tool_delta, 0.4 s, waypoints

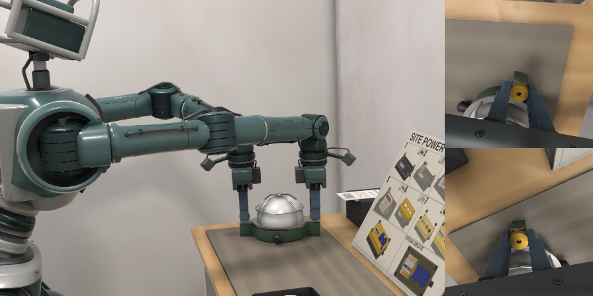R 199 480 1700, 0 100 0, -3 0 -100, 25. L 29 482 1727, 1 100 -1, 2 1 100, 24. Base. Camera 545, -1 18 98, 100 5 0

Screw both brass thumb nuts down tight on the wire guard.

R500500501500500605490 L500500500500500605490 B500500500
